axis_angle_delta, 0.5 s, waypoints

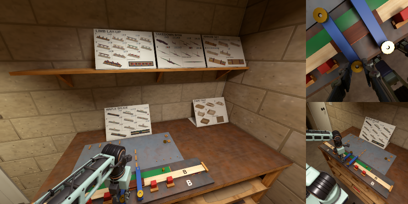R 307 192 86, 0 0 -100, -32 -95 0, 28. Base. Camera 10 114 690, 90 -21 -39, -23 -97 0

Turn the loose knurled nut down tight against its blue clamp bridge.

position: 0.0 0.0 0.1; rotation: 0.00 0.00 1.00 47.2; gripper: 4.3
base: 0.0 0.0 0.0
